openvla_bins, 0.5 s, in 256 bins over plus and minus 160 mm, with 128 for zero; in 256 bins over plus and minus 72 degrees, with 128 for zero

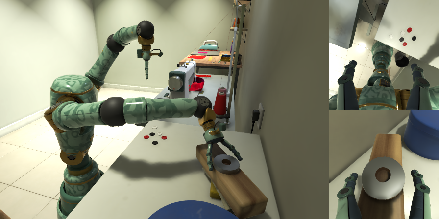R 163 142 528, 31 87 -38, -91 16 -37, 83, tips 0 -49 96, 0 48 97. L -73 -148 821, 0 92 40, 7 40 -91, 83, tips 0 50 96, 0 -49 97. Camera 1365, 0 -92 -40

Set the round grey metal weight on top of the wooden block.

114 92 118 128 128 128 255 128 128 128 128 128 128 128 128 128 128 128 128 255 128 128 128 128 128 128
